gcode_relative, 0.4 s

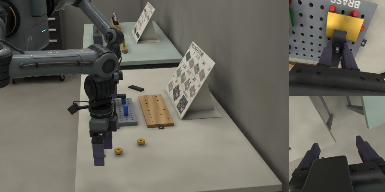R 401 -355 200, 0 0 -100, 0 -100 0, 94. L 253 464 70, 0 0 -100, -26 97 0, 26. Base. Camera 685 -1424 793, -14 92 -35, 99 14 -2

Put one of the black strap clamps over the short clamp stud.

T2 G91 G1 X0.2 Y-0.1 Z-4.7 A0.0 B0.0 C0.0 S0.3
